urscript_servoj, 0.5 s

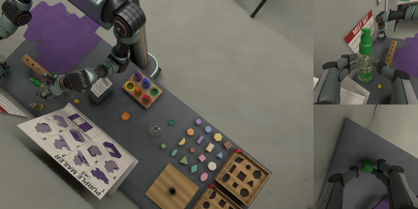R joints 40 13 42 10 -84 140, 604 -368 25, 0 0 -100, -87 -50 0, 10, tips 0 -12 144, 12 16 146, -12 13 146. L joints 12 -7 136 36 -103 39, 485 68 357, 52 -66 -54, -85 -43 -30, 31, tips 0 22 144, 12 -26 147, -12 -26 147. Torso joints 843. Base. Camera 362 595 1303, -13 -10 -99, -63 78 0
servoj([0.7061, 0.2284, 0.7413, 0.1729, -1.4580, 2.4516]) # right
rq_move(236) # right
set_thumb([0.000, -0.012, 0.144]) # right
set_index([0.012, 0.016, 0.146]) # right
set_middle([-0.012, 0.013, 0.146]) # right
servoj([0.2028, -0.1283, 2.3691, 0.6273, -1.8027, 0.6853]) # left
rq_move(193) # left
set_thumb([0.000, 0.022, 0.144]) # left
set_index([0.012, -0.026, 0.147]) # left
set_middle([-0.012, -0.026, 0.147]) # left
set_torso([0.843])
set_base([0.000, 0.000, 0.0000])

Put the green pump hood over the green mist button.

servoj([0.6210, 0.2705, 1.1377, 0.3073, -1.7232, 2.4172]) # right
rq_move(255) # right
set_thumb([0.000, 0.014, 0.130]) # right
set_index([0.012, -0.011, 0.132]) # right
set_middle([-0.012, -0.008, 0.136]) # right
servoj([0.1956, -0.1120, 2.3751, 0.6419, -1.7814, 0.6839]) # left
rq_move(224) # left
set_thumb([0.000, -0.007, 0.131]) # left
set_index([0.012, -0.001, 0.138]) # left
set_middle([-0.012, 0.000, 0.138]) # left
set_base([0.000, 0.000, 0.0001])
